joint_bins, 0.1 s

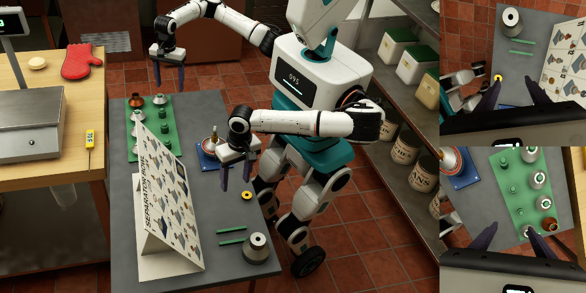R joints 120 67 -108 99 104 -98 -9, 436 -377 1033, -1 1 -100, 66 -75 -1, 84. L joints 127 29 -124 93 -59 77 -42, 482 161 1021, 0 0 -100, 100 -5 0, 68. Torso joints 358. Base. Camera 967 785 1953, -40 -59 -70, -85 53 4

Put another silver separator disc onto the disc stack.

128 133 122 120 124 132 114 168 128 128 128 128 128 128 128 136 127 128 128 128
